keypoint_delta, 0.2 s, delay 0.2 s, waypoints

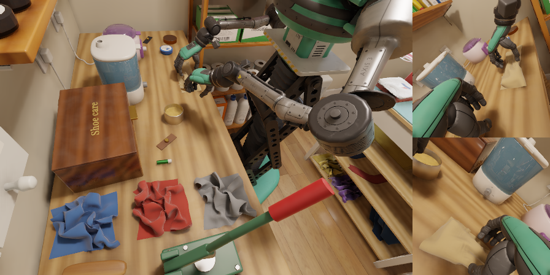R -31 569 844, 0 100 0, -94 0 -34, 49, tips 15 15 124, 21 78 125, 4 79 125, -13 79 122, -27 80 109. L 19 512 640, -18 97 16, 72 24 -65, 24, tips 15 -27 125, 21 -67 126, 4 -67 125, -13 -67 122, -27 -69 109. Base. Camera 614, 7 78 63, 100 -10 0

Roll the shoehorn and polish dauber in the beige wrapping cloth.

R489493497485500495514500505t500508500i500491500m500491500r500490500l500491500 L500500500496500503502502498t500500500i501500499m500500500r500500500l500500500 B500500500
